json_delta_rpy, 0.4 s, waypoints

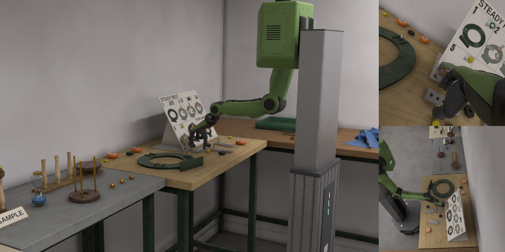R 534 -172 31, 0 0 -100, 100 -5 0, 52, tips 15 13 124, 24 80 125, 6 80 125, -10 40 66. Base. Camera -631 1657 537, 55 -82 -18, -83 -56 1

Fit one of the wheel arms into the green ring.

{"arm": {"position": {"x": 0.2, "y": -0.8, "z": -22.4}, "rotation": {"roll": -0.1, "pitch": 0.0, "yaw": -0.1}, "thumb": {"thumb_x": 0.1, "thumb_y": 0.2, "thumb_z": 0.0}, "index": {"index_x": 0.0, "index_y": 0.6, "index_z": 0.0}, "middle": {"middle_x": 0.0, "middle_y": 0.1, "middle_z": 0.0}, "ring": {"ring_x": 0.0, "ring_y": 0.0, "ring_z": -0.7}}}
